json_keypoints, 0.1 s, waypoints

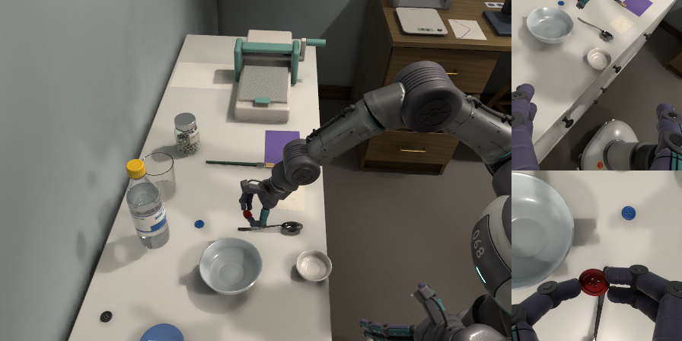R 495 -134 79, 56 6 -83, 37 -91 18, 16, tips 0 -16 84, 8 11 85, -8 11 85. L 274 110 211, 38 -67 -63, -80 -58 13, 83, tips 0 50 96, 8 -49 97, -8 -49 97. Camera 444 376 726, 4 -70 -71, -100 -7 1
{"right": {"points": [428.2, -141.1, 178.9, 488.2, -118.0, 76.0, 501.3, -150.5, 82.6], "thumb": [0.0, -15.9, 84.3], "index": [7.6, 10.8, 84.6], "middle": [-7.6, 11.4, 84.6]}, "left": {"points": [228.5, 190.8, 286.6, 232.9, 80.0, 217.5, 315.8, 139.9, 203.9], "thumb": [0.0, 50.0, 96.0], "index": [7.6, -49.4, 96.7], "middle": [-7.6, -49.4, 96.7]}}

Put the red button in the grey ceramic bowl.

{"right": {"points": [441.8, -89.9, 156.3, 515.1, -52.7, 68.2, 524.3, -71.7, 70.4], "thumb": [0.0, -11.7, 82.2], "index": [7.6, 7.8, 83.0], "middle": [-7.6, 8.1, 83.0]}, "left": {"points": [228.7, 190.7, 286.7, 233.2, 79.9, 217.6, 316.1, 139.8, 204.0]}}
